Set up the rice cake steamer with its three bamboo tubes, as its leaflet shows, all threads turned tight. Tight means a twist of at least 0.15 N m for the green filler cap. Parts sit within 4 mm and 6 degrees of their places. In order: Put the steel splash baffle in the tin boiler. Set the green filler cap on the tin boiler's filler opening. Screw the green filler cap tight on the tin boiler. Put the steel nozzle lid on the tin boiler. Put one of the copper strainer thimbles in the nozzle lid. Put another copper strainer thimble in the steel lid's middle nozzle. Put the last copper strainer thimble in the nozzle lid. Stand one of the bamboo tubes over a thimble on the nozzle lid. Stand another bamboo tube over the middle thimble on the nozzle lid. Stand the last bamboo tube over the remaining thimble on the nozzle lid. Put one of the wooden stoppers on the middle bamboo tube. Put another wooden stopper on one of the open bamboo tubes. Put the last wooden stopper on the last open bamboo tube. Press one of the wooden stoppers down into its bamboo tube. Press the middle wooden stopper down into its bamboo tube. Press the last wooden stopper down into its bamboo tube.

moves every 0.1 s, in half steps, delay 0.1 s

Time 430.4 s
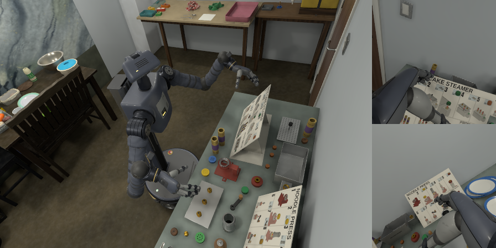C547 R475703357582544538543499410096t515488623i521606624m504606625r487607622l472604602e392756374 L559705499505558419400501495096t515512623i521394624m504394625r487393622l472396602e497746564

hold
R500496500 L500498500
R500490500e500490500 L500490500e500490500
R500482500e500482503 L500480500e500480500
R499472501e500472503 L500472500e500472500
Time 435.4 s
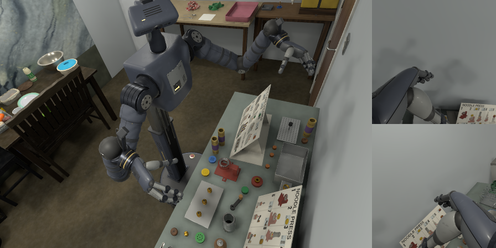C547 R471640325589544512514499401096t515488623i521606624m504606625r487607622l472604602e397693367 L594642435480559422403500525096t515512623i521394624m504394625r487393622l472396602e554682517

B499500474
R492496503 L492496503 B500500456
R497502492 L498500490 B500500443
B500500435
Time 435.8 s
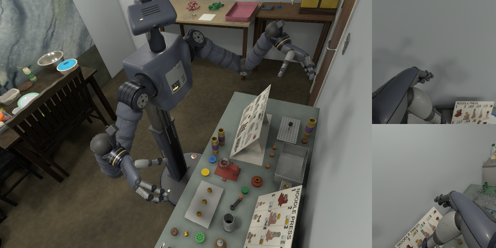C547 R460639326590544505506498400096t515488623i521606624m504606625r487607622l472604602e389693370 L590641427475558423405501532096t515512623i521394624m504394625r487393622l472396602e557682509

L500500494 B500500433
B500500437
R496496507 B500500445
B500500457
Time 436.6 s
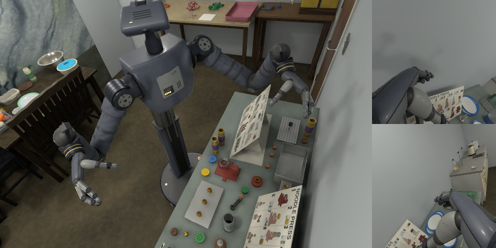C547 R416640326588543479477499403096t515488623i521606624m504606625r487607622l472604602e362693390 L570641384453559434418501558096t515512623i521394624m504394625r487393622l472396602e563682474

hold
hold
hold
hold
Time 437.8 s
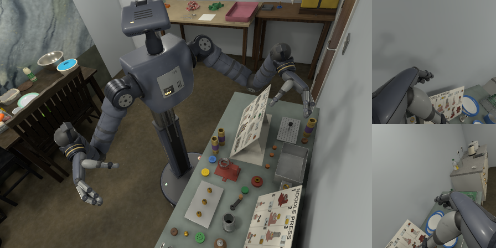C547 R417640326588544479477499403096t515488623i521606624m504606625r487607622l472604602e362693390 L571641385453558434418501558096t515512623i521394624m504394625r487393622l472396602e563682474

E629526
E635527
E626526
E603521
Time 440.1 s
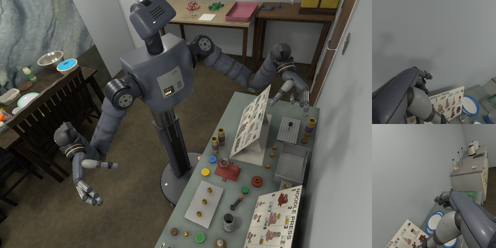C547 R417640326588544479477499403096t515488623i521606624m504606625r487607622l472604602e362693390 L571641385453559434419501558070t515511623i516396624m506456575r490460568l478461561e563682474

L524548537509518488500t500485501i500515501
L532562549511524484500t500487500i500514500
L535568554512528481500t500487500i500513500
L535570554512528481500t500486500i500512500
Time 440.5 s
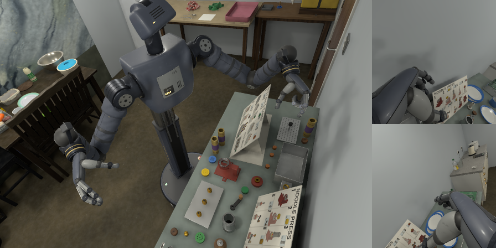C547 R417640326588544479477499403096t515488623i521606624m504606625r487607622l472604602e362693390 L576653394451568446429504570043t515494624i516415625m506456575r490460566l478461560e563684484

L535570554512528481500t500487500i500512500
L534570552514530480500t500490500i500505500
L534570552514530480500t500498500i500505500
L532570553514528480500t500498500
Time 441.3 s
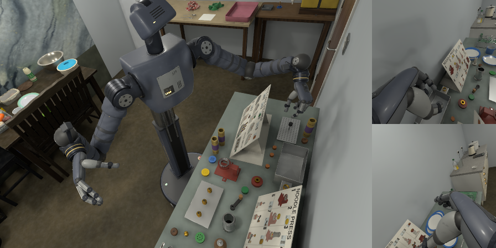C547 R417640326588544479477498403096t515488623i521606624m504606625r487607622l472604602e362693390 L591685419459589481467505594012t516473623i516435624m506456573r490460565l479461559e562684505

L533572555508530479500i499493502m500500502r500500501l500500501
L531574556505530478500m500500501r500500501
L531572556502528476500
L531572556499528475500
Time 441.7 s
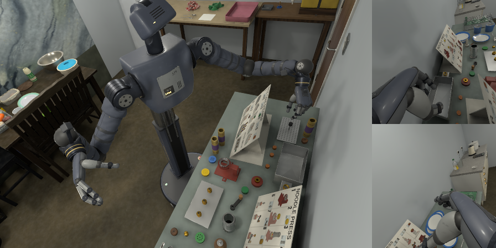C547 R417640326588544479477499403096t515488623i521606624m504606625r487607622l472604602e362693390 L599702432471595493489503599020t515478624i515429626m506456574r490460566l479461559e561684511

L531572559497528476500
L531572559496528477500
L531572556496530477500
L531572556497530476500
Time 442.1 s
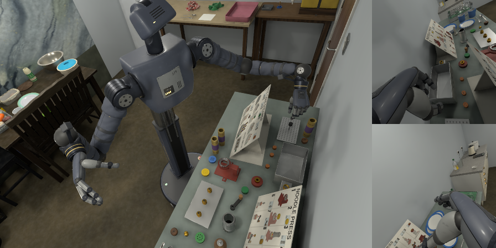C547 R417640326588544479477498403096t515488623i521606624m504606625r487607622l472604602e362693390 L606718445487599495511506599021t515478624i515429626m506456574r490460566l479461560e558685517

L531572556497528476500
L530572557496528477500
L530572557496530477500
L531574559496530477500
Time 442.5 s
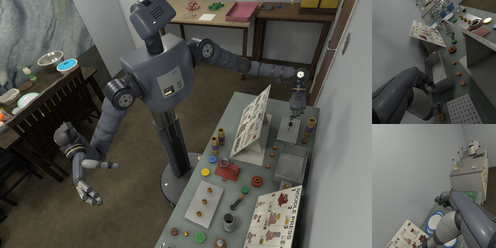C547 R417640326588544479477498403096t515488623i521606624m504606625r487607622l472604602e362693390 L614734457503600493533506594021t515478624i515429626m506456574r490460566l479461560e556686520

L528574555496528477500
L528574551496526477500
L522566540498522480500
L512554523499516487500
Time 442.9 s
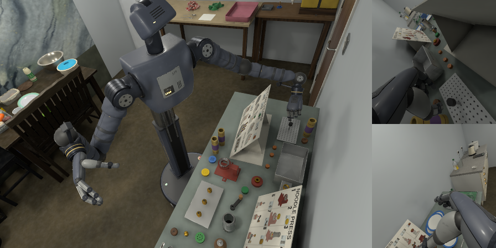C547 R417640326588544479477498403096t515488623i521606624m504606625r487607622l472604602e362693390 L620750469517598487552502585021t515478624i515429626m506456574r490460566l479461560e556687519

L503534510498510492500
L501512502
L500502500
L500500500
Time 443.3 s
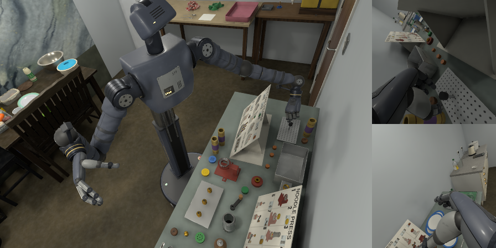C547 R417640326588544479477499403096t515488623i521606624m504606625r487607622l472604602e362693390 L622756471521596485557500582021t515478624i515429626m506456574r490460566l479461560e557687515

Li500502500
L502508496t501498500i500503499
L505522490t501492499i501509498m500500498r500500499l500500499
L505530490t501498500i500503499m500500499r499500500l501500500
L503532493t500494499i500507499m500500499r500500499l500500499
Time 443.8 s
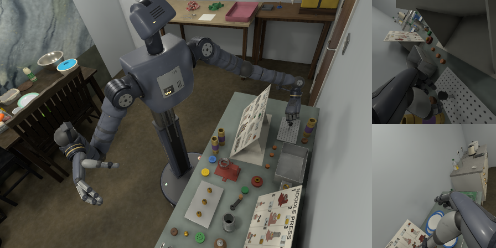C547 R417640326588544479477498403096t515488623i521606624m504606625r487607622l472604602e362693390 L622759470521597485557500582016t515476624i516433625m506457574r490460566l479461559e557687513

L501530497t499499501i499500501m500500501r500500501l500500501
L498522501t499498501i499501501
L499512503t500498501i500496501
Lt500496500i500496500
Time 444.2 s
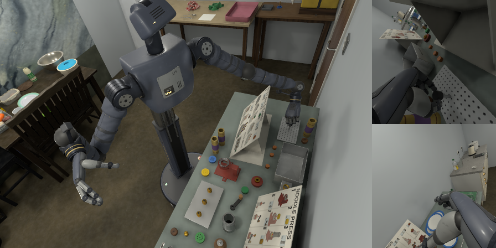C547 R417640326588544479477499403096t515488623i521606624m504606625r487607622l472604602e362693390 L622765469521597485557500582011t515472624i515435625m506457574r490460566l478461560e559687507

Lt500495500i500497500
Lt500499500i500501500
Lt501494498i501508498m500500499r500500499l500500499
Lt501488496i501514496m500500497r500500497l501500497
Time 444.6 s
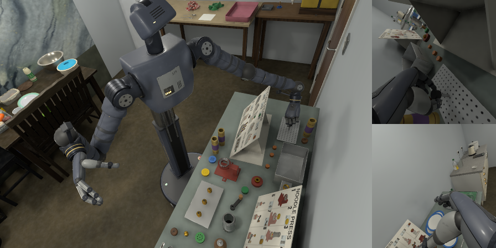C547 R417640326588544479477498403096t515488623i521606624m504606625r487607622l472604602e362693390 L622765469521597485557500582009t515469625i515432625m506456574r490460566l478461560e559687507

Lt501483495i502517495
L502482499t501484495m500500497r500500497l501499497
L501456497m500500497r500500497l501500497
L499428494m500500497r500500497
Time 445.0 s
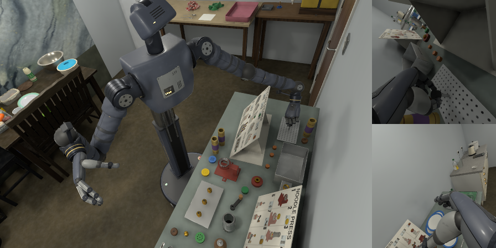C547 R417640326587544479477499403096t515488623i521606624m504606625r487607622l472604602e362693390 L623764469521597485557500582006t515467624i515436625m507456571r490460563l479461557e559687508

L495406487m500500497r500500497l500500498
L492398479m500500497r500500497l500500498
L491398473
L488404461m500500497r500499497l500499498
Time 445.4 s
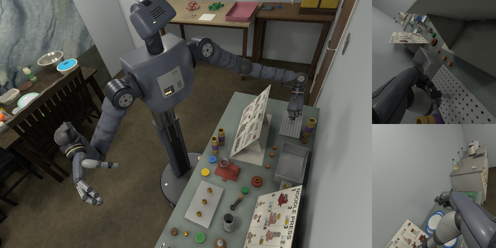C547 R417639326588544479477498403096t515488623i521606624m504606625r487607622l472604602e362693390 L622746466522596485557500582006t515467624i515436625m507456567r490460560l479460554e557686518

L484414446
L480434428
L475456412m500499498r499499499l500499499
L472476403500502500500
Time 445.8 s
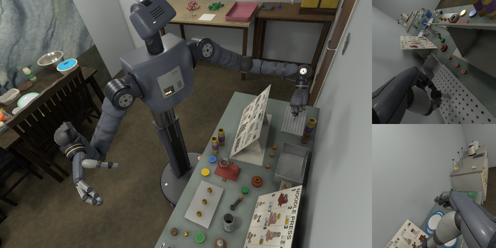C547 R417639326587544479477498403096t515488623i521606624m504606625r487607622l472604602e362693390 L618727455522597485557500582006t515467624i515436625m507456564r490459557l479459552e558684519

L473490400
L471498398r500498499
L470500399
L471502401
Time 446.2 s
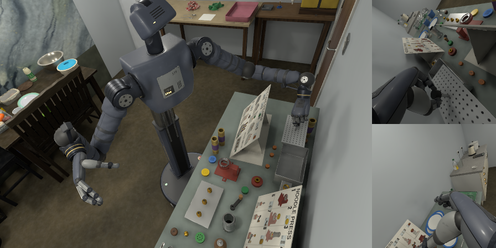C547 R417640326587544479477499403096t515488623i521606624m504606625r487607622l472604602e362693390 L612724433521597486558499582007t515467624i515436625m507455563r490458556l478459551e560686507

L471504401
L471516405
L473534412
L480544435
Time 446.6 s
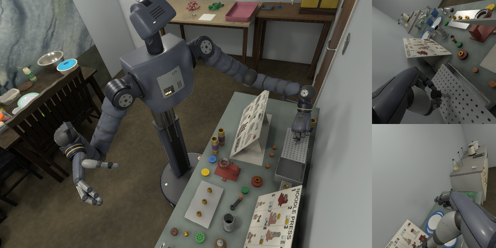C547 R417640326587544479477498403096t515488623i521606624m504606625r487607622l472604602e362693390 L606726411521597485558500582007t515467624i515436625m507455563r490457556l478459551e560689492

L490544464
L496532489
hold
L499500503
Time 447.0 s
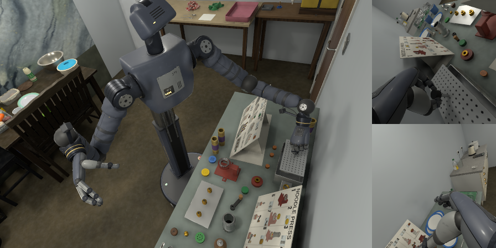C547 R417640325587544479477499403096t515488623i521606624m504606625r487607622l472604602e362693390 L603735401521597485558500582007t515467624i515436625m507455563r490457556l478459551e557690484

hold
L500500500
L500510500500502500500
L498526501498504501500
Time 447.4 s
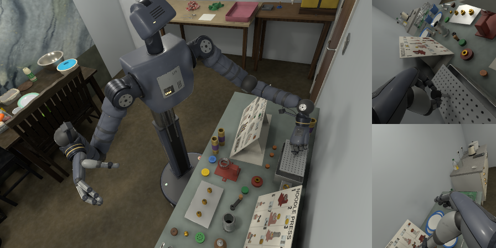C547 R417640326588544479477498403096t515488623i521606624m504606625r487607622l472604602e362693390 L603736401521597485558500582007t515467624i515436625m507455563r490457556l478459551e557691484

L498540501498504501500
L501550502
L500552500
L500552500
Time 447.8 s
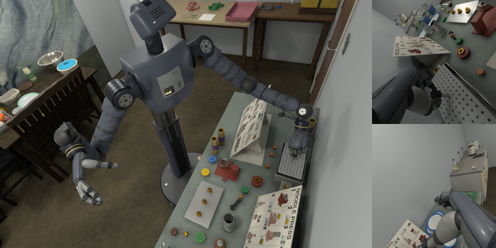C547 R417640326588544479477498403096t515488623i521606624m504606625r487607622l472604602e362693390 L603744401520597484560501580007t515467624i515436625m507455563r490457556l478459551e556692482

L498554501
L500554500
L500548500
L500538500
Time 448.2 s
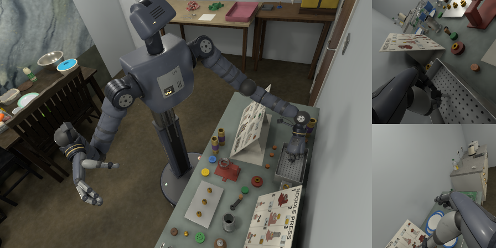C547 R417640326588544479477499403096t515488623i521606624m504606625r487607622l472604602e362693390 L603756401520597484560501580007t515467624i515436625m507455563r490457556l478459551e554692478

L500528500
L498520501
L498512501
hold
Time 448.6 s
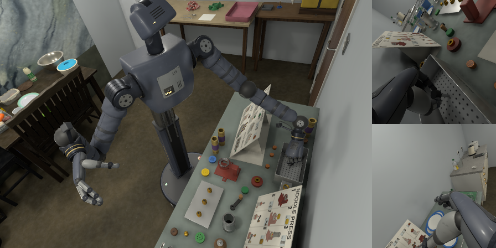C547 R417640326587544479477499403096t515488623i521606624m504606625r487607622l472604602e362693390 L603764401520597484560501580007t515467624i515436625m507455563r490457556l478459551e554692474

L500500500
hold
Lt500486495
Lt500493498i501507498
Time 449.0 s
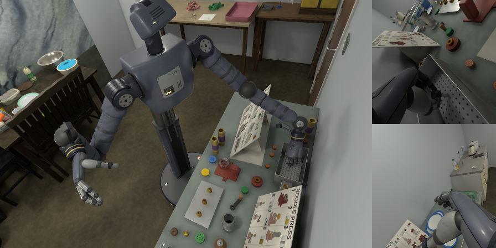C547 R417640326588544479477498403096t515488623i521606624m504606625r487607622l472604602e362693390 L603764401521597484560501580007t515467624i515436625m507455563r490457556l478459551e554692474

L500496500t500501500i500499500
Lt500502500i500498500
Lt500503500i500497500
Lt500503500i500497500
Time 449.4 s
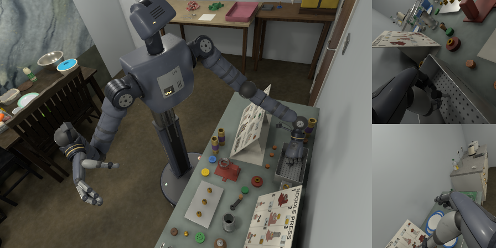C547 R417640326588544479477499403096t515488623i521606624m504606625r487607622l472604602e362693390 L603764401521597484560501580010t515469624i515434625m507455563r490457556l478459551e554692474

Lt500507500i500495500m500501503r500502502l500501502
Li500498500m500501507r500501504l501503503
Lt500505500i500499500m500501509r500503505l501502505
Lr500501506l500501503e507494503
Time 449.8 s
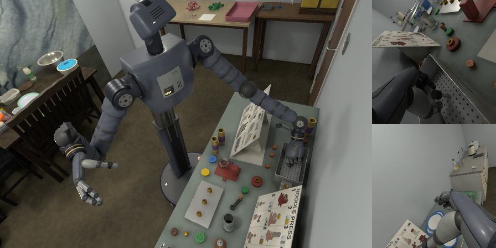C547 R417640326588544479477498403096t515488623i521606624m504606625r487607622l472604602e362693390 L603764401521597484560501580018t515476624i515430625m507456568r490459559l479461554e554692474

Lm500500502r500500504l500500502e514488508
Lm499500502r500499503l500500502e519486512
Lm499500502r500500502e519486512
Lr500500502l501500502e521486511
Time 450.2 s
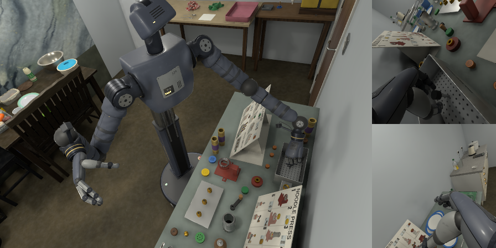C547 R417640326588544479477499403096t515488623i521606624m504606625r487607622l472604602e362693390 L603764401521597484560500580019t515477624i515430625m506457572r490459564l478461557e556690475

Le520484509
Lr500500501l500500502e519484508
Ll500500501e517482506
Le516482504
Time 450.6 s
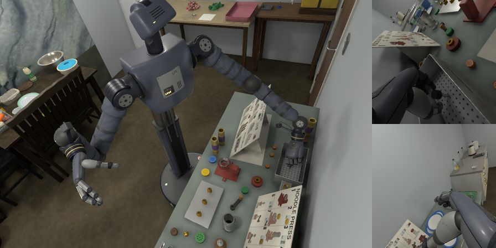C547 R417640326588544479477499403096t515488623i521606624m504606625r487607622l472604602e362693390 L603764401521597484560500580019t515477624i515429625m506457573r490459566l479461559e560686478

Le517482501
Le514482501
hold
hold
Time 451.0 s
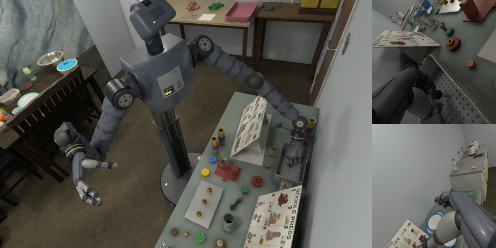C547 R417640326588544479477499403096t515488623i521606624m504606625r487607622l472604602e362693390 L603764401521597484560500580019t515477624i515429625m506457573r490459566l479461559e563682479

hold
L500474500501494502500
L499446498502488503500
L496424498502480503500e532462558
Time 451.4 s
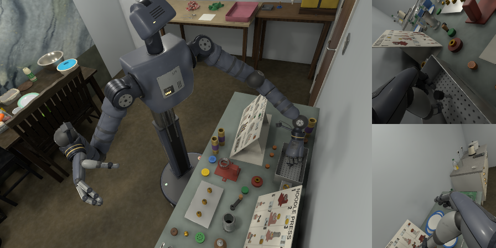C547 R417640326588544479477499403096t515488623i521606624m504606625r487607622l472604602e362693390 L603760401520597485557501582019t515477624i515429625m506457573r490459566l479461559e564681480

L485416495503474505500t501505500i500495500e533454559
L467428487503470505500t501509500i500491500e526458547
L444450477502466508500t500508500m500500501
L428470469501464509500
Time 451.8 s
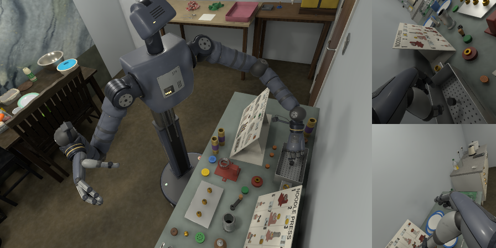C547 R417639326588544479477498403096t515488623i521606624m504606625r487607622l472604602e362693390 L598744399520598491539500592028t515483624i515423625m506457574r490459566l479461559e571672492

L420486464501464509500
L415494463501464509500
L413500464501466509500
L416504464500466507500
